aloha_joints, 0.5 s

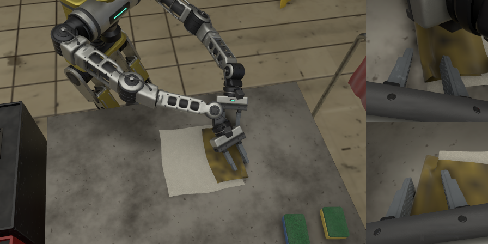R joints 82 5 -93 32 -146 51 75, 769 -188 898, 78 -32 -54, -40 -92 -3, 41. L joints 74 -2 -61 36 -99 51 -37, 669 -85 899, 39 -64 -66, -87 -49 -3, 41. Torso joints 347. Camera 886 -750 1986, -29 46 -84, 83 56 2
[1.294, -0.043, -1.057, 0.626, -1.721, 0.885, -0.640, 0.37, 1.426, 0.096, -1.624, 0.553, -2.541, 0.887, 1.316, 0.37, 0.347]

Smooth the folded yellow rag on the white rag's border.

[1.293, -0.041, -1.064, 0.638, -1.727, 0.891, -0.623, 0.16, 1.423, 0.087, -1.619, 0.526, -2.534, 0.868, 1.307, 0.16, 0.347]
